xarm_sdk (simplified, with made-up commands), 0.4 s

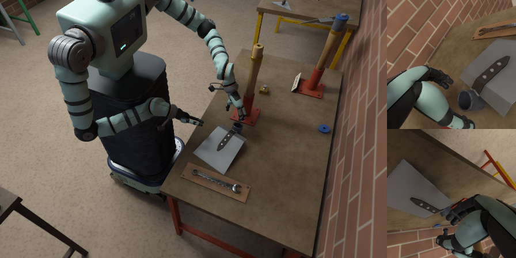R 413 -52 793, 100 -5 -2, 2 70 -71, 30, tips 13 18 105, 18 60 105, 4 61 105. L 531 76 778, -2 -5 -100, -91 42 0, 71, tips 13 3 104, 18 -81 105, 3 -81 105. Base. Camera 720 -701 1657, -29 55 -78, 90 43 -3
right.set_servo_cartesian([413.3, -51.5, 793.3, -91.7, 44.7, -94.2])
right.set_gripper_position(313)
right.move_thumb(12.7, 18.3, 104.6)
right.move_index(17.8, 60.3, 105.0)
right.move_middle(3.9, 60.7, 105.4)
left.set_servo_cartesian([530.9, 76.3, 777.9, -179.9, -2.9, -114.8])
left.set_gripper_position(751)
left.move_thumb(12.9, 2.9, 104.3)
left.move_index(18.2, -80.9, 105.2)
left.move_middle(3.4, -80.9, 105.5)
base.move(0.0, 0.0, 0.0)

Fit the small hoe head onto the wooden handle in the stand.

right.set_servo_cartesian([408.2, -57.7, 783.1, -99.6, 47.4, -102.1])
right.set_gripper_position(309)
right.move_thumb(12.9, 18.4, 104.8)
right.move_index(17.8, 59.6, 104.9)
right.move_middle(3.9, 60.2, 105.3)
left.set_servo_cartesian([554.9, 70.4, 760.3, -179.5, -3.4, -109.7])
left.set_gripper_position(750)
left.move_thumb(13.0, 2.8, 104.3)
left.move_index(18.2, -81.1, 105.1)
left.move_middle(3.5, -81.1, 105.5)
base.move(0.0, 0.1, 0.0)
